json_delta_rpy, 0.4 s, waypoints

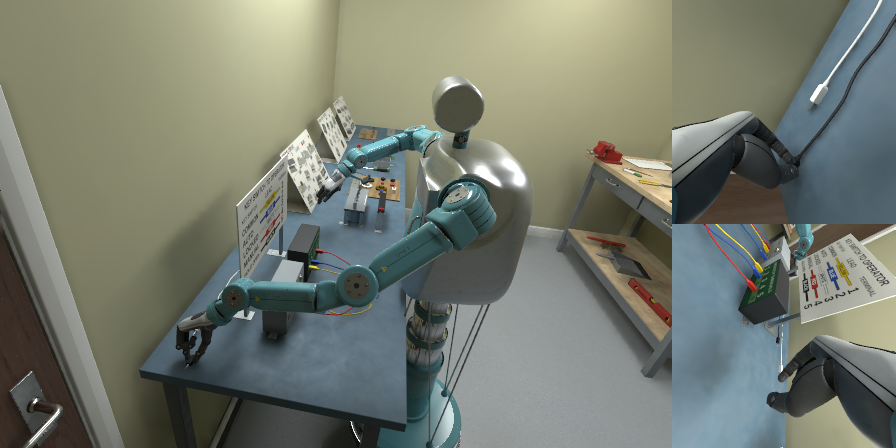R 452 -343 132, 40 -17 -90, 52 85 7, 10, tips 16 29 124, 15 65 125, 6 43 74. L 665 411 16, 8 33 -94, -100 5 -6, 0, tips 14 -34 124, 16 -55 126, 6 -44 66. Base. Camera 287 1014 770, 7 -88 -48, -99 -12 8

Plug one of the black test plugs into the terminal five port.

{"right": {"position": {"x": 0.2, "y": 0.1, "z": -0.1}, "rotation": {"roll": 0.0, "pitch": 0.0, "yaw": 0.2}, "thumb": {"thumb_x": 0.4, "thumb_y": -0.2, "thumb_z": 0.0}, "index": {"index_x": -0.2, "index_y": -0.3, "index_z": 0.0}, "middle": {"middle_x": -0.4, "middle_y": 0.2, "middle_z": -0.3}}, "left": {"position": {"x": -1.2, "y": 9.9, "z": 53.4}, "rotation": {"roll": -0.6, "pitch": -3.6, "yaw": -4.3}, "thumb": {"thumb_x": 2.1, "thumb_y": -7.0, "thumb_z": -2.0}, "index": {"index_x": 1.0, "index_y": 6.5, "index_z": -2.0}, "middle": {"middle_x": 0.0, "middle_y": 0.0, "middle_z": -2.9}}, "base": {"forward": -0.2, "left": 0.3, "turn_left": 0.0}}
